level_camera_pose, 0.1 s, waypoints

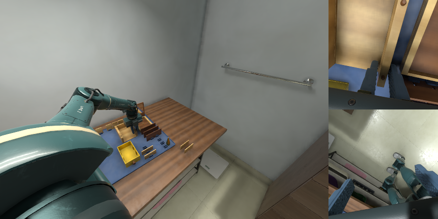R 432 203 -7, 0 100 -1, 0 -1 -100, 110. L -202 584 601, 0 100 0, 81 0 59, 20. Base. Head 40 34. Camera 623, 0 56 83, 100 0 0
R608551248500600499500499400110 L449646400500600500581500559020 B500500500 E500500

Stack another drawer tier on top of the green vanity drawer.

R608551248500600499501499400110 L449646400501600500581500559020 E502503
